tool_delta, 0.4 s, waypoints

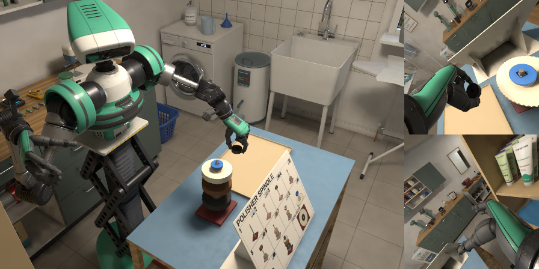R -359 557 684, 95 32 -3, -4 3 -100, 96, tips 15 -12 123, 21 106 124, 4 106 125, -13 107 122, -28 104 102. L 121 826 1061, 0 100 0, -87 0 50, 23, tips 15 -20 124, 15 -72 125, 6 -45 63, -10 -42 56, -22 -42 51. Base. Camera 1076, -1 58 81, 100 2 0

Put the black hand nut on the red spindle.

L570514454500500512485t501487498i501512497r500500500l500500500 B500500500
